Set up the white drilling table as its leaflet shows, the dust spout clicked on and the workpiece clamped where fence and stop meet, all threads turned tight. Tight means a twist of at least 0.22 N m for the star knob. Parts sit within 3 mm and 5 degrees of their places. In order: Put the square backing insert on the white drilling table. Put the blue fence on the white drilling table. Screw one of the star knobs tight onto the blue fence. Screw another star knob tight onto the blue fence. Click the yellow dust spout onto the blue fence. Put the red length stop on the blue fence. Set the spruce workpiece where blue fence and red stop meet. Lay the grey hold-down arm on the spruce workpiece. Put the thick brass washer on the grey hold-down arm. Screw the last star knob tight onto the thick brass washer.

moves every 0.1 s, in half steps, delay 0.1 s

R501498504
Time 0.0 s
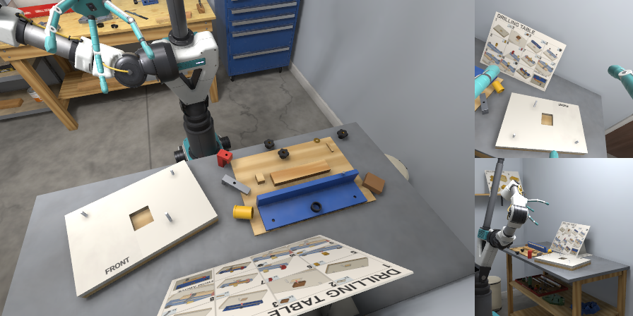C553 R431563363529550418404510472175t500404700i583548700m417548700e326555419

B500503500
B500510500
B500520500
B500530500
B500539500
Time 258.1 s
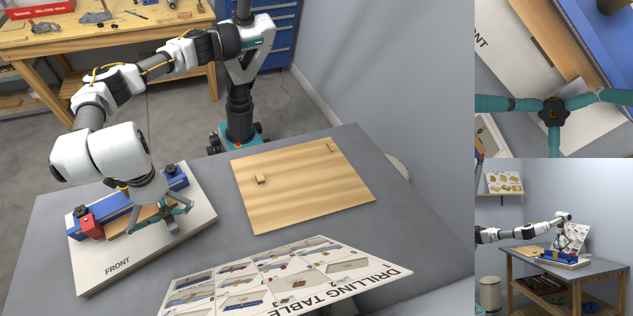C553 R452646314500600500564500577029t500479666i518511666m482511666e408594389

R501498504500650500500
R501498504500650500500
R501498504500652500500
R501498502500652500500e502498499
R501498502500644500500
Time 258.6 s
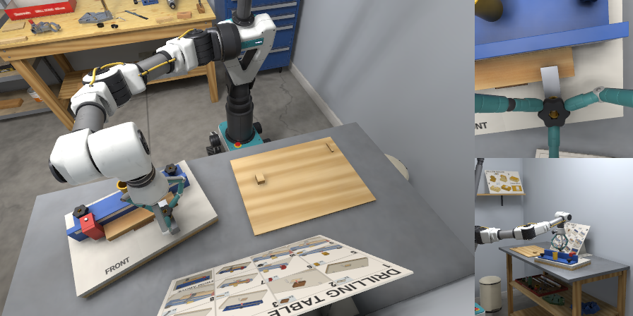C553 R452646314500600500598500480029t500479666i518511666m482511666e408594389

R501498502500602500500
R501498502500556500500
hold
hold
hold
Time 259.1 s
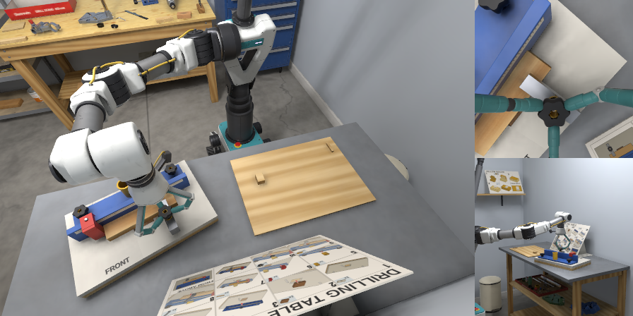C553 R452646314500600500564500423029t500479666i519511666m482510666e408594389

hold
R501496504t500503499i496498499m503497499
Rt500501500i499500500m501500500
R501490504t500499500i501500500m499500500
R501488504500492500500t500498500i501501500m499501500
R501486502500452500500t500498500i502501500m498501500
R501488504500406500500t500497500i502501500m498501500
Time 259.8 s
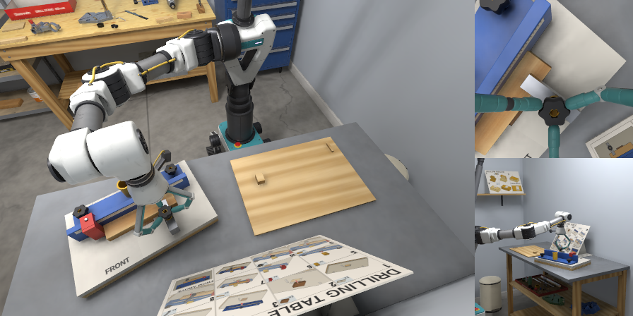C553 R452645314500600500569500428034t500477666i521512667m480512667e408593389

R503492503500372500500
R503496503500356500500i501501500m498501500
R502498501500350500500t500499500i501501500
R501496502500348500500
R501496502500348500500t500499501m499500501e504498499
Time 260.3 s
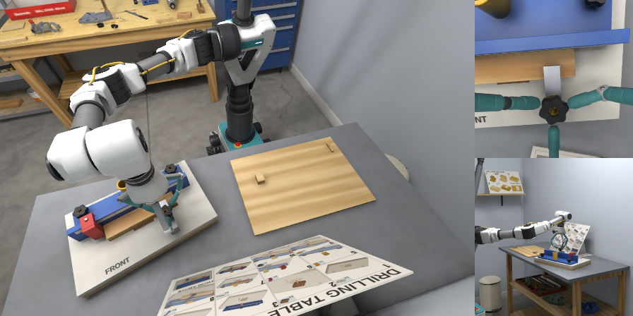C553 R452644314500600500598500519039t500474667i523513667m478513667e408594389

R501496504500350500500
R501498504500350500500
R501498504500348500500
R501498502500348500500
R501496502499348498500
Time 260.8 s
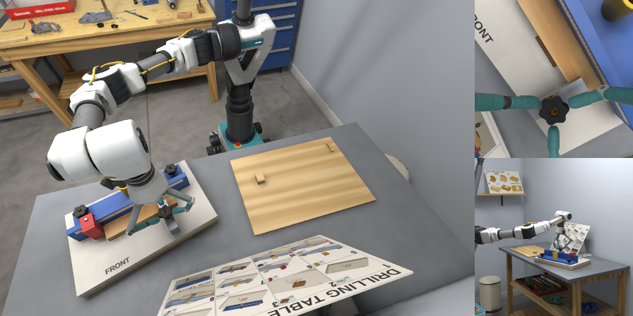C553 R452644314500600501539500592040t500473667i523513667m477513668e408593389

R501496504499348498500
R501498504500348500500e502498499
R501498504500350500500
R501496504500350500500
R503496503500348500500
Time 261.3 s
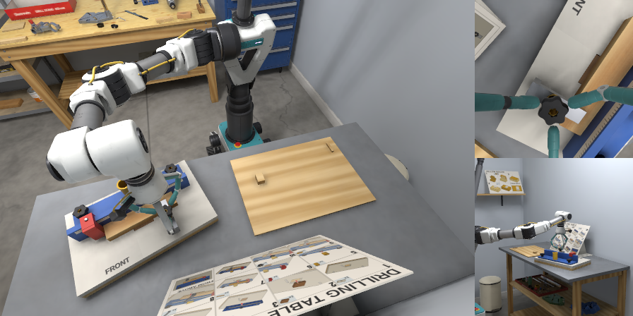C553 R452644314500600500428499570040t500473667i523513667m477513668e408593389

R501496502500348500500
R501496502500348500500
R501496502499348498500
R501498504500348500500e503498497
R501498504500350500500
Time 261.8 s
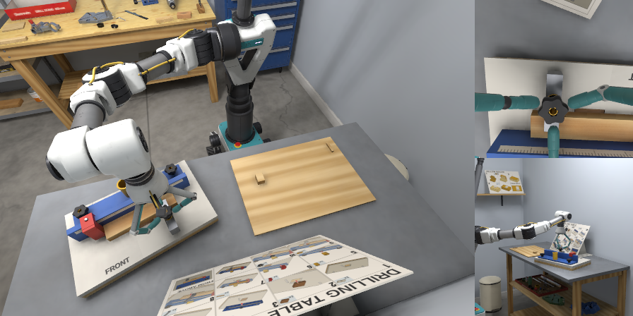C553 R452644314500600500405500468040t500473667i523513667m477513668e408593389

R501500504500350500500
R501502504502356499500t500503500i498499500m503499500
R501506504502396499500t500505500i496498500m505498500
R502506501t500505500
R503504503t500504500i496498500m504498500
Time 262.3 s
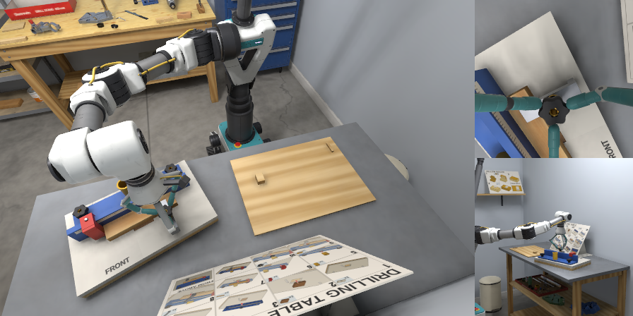C553 R452645314500600501463500407032t500478668i520512667m481511668e408594389

R501502502500502500500t500502499i499499499m502499499
R501500502498546501500t500504497i496497498m505497497
R501500502498594501500t500507496i493495496m508495495
R501500502498630501500m507495496
R501498502500644500500t500506497e505496496
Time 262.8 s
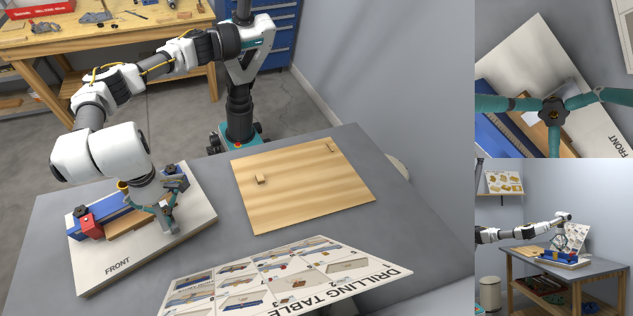C553 R452646314500600500437500422029t500479666i519511666m482511666e408594389

R501498502500650500500
R501498502500650500500
R501498504500652500500
R501498502500652500500
R501498502500652500500
